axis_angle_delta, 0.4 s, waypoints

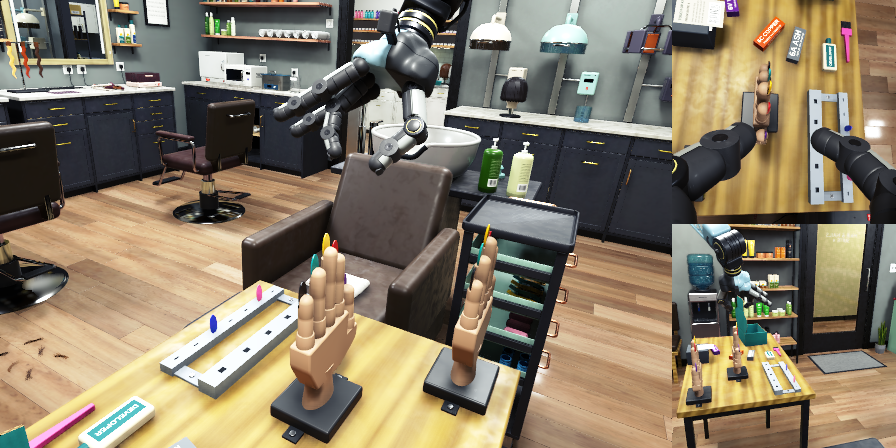R 667 -65 364, 9 57 -81, 99 2 13, 44, tips 0 -35 176, 30 119 162, 0 33 178, -30 124 158. Base. Camera 377 466 493, 48 -80 -37, -85 -53 5

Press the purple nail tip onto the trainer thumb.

position: 0.2 -0.3 2.4; rotation: 0.76 0.59 0.29 0.2; gripper: 4.5; thumb: 0.0 -0.1 0.0; index: 0.0 0.5 -0.4; middle: 0.0 0.0 0.0; ring: 0.0 0.0 0.0
base: 0.0 0.0 0.0
